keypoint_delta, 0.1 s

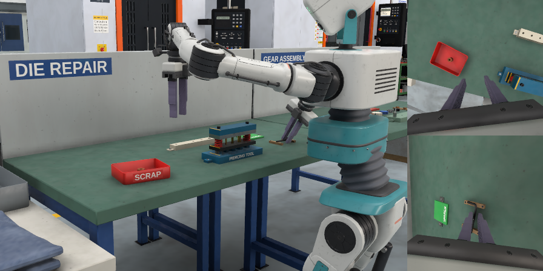R 356 429 1950, -33 87 37, 57 50 -65, 15. L -83 250 1530, 0 100 0, 41 0 91, 55. Base. Camera 448, 0 21 98, 100 -1 0

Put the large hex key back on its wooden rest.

R502496498497498503503502497 L500500500 B500500500
